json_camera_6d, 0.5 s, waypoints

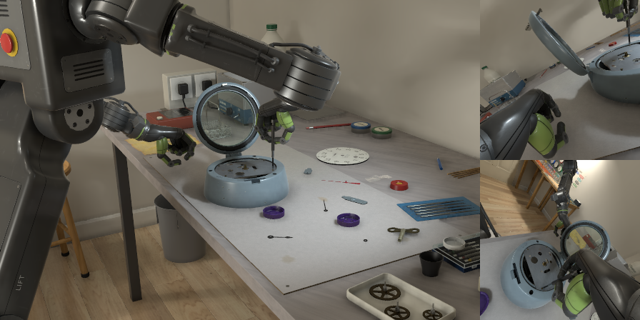R 77 -38 1403, -1 90 44, -78 -28 56, 0, tips 19 36 106, 19 53 108, 6 45 63, -10 43 56, -22 42 51. L -149 9 1599, 40 87 29, -78 49 -39, 3, tips 17 -34 107, 18 -60 107, 6 -43 74, -10 -40 66, -21 -39 59. Base. Camera 554, -4 -94 -33
{"right": {"position": [0.077, -0.038, 1.403], "rotation": [-0.622, 0.333, -0.708, -0.783, -0.281, 0.555], "gripper": 0.000, "thumb": [0.019, 0.036, 0.106], "index": [0.019, 0.053, 0.108], "middle": [0.006, 0.045, 0.063], "ring": [-0.010, 0.043, 0.056], "little": [-0.022, 0.042, 0.051]}, "left": {"position": [-0.149, 0.009, 1.599], "rotation": [0.479, 0.073, -0.875, -0.779, 0.495, -0.385], "gripper": 0.003, "thumb": [0.017, -0.034, 0.107], "index": [0.018, -0.060, 0.107], "middle": [0.006, -0.043, 0.074], "ring": [-0.010, -0.040, 0.066], "little": [-0.021, -0.039, 0.059]}, "base": [0.000, 0.000, 0.000]}

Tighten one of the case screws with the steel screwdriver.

{"right": {"position": [0.073, -0.038, 1.402], "rotation": [0.355, 0.345, -0.869, -0.930, 0.036, -0.366], "gripper": 0.000, "thumb": [0.020, 0.048, 0.099], "index": [0.021, 0.042, 0.101], "middle": [0.006, 0.045, 0.063], "ring": [-0.010, 0.043, 0.055], "little": [-0.021, 0.042, 0.051]}, "left": {"position": [-0.149, 0.009, 1.599], "rotation": [0.479, 0.072, -0.875, -0.779, 0.495, -0.385], "gripper": 0.003, "thumb": [0.017, -0.034, 0.107], "index": [0.018, -0.060, 0.107], "middle": [0.006, -0.043, 0.073], "ring": [-0.010, -0.040, 0.066], "little": [-0.021, -0.039, 0.059]}, "base": [0.000, 0.000, 0.000]}
